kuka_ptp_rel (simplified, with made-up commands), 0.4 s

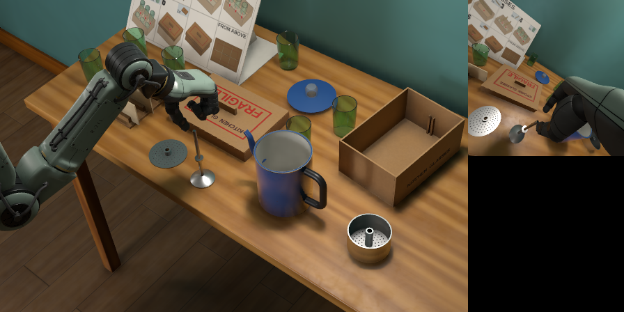R joints 4 -3 131 4 -91 -6, 509 4 194, 0 0 -100, 100 5 0, 13, tips 20 34 149, 20 79 150, 8 52 90, -14 48 80. Torso joints 740. Base. Camera 7 -1044 1295, 34 60 -73, 82 -57 -9

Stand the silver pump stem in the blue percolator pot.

PTP_REL {A1 0.09, A2 -2.81, A3 -3.92, A4 0.08, A5 6.70, A6 -0.55}
GRIP(13.3)
